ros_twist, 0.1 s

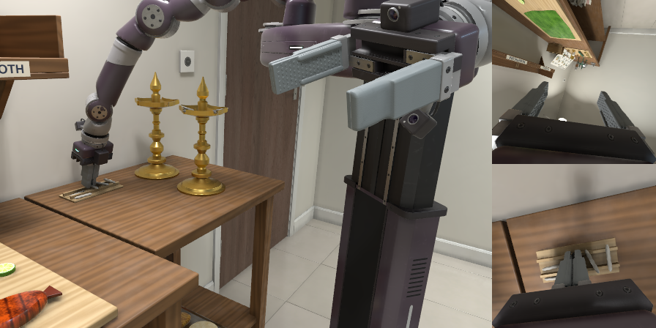R 532 -408 30, 18 -21 -96, -78 -63 -1, 6. L 294 429 376, 94 13 -31, -18 98 -13, 94. Base. Camera 447 713 403, -31 -91 -28, -95 30 5

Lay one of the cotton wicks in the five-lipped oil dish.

right_twist: {linear: {x: -0.036, y: -0.035, z: 0.130}, angular: {x: 0.18, y: -0.11, z: -0.62}}
right_gripper: {position: 0.000}
left_twist: {linear: {x: 0.000, y: 0.000, z: 0.000}, angular: {x: 0.00, y: 0.00, z: 0.00}}
left_gripper: {position: 0.094}
cmd_vel: {linear: {x: 0.000, y: 0.000}, angular: {z: 0.00}}
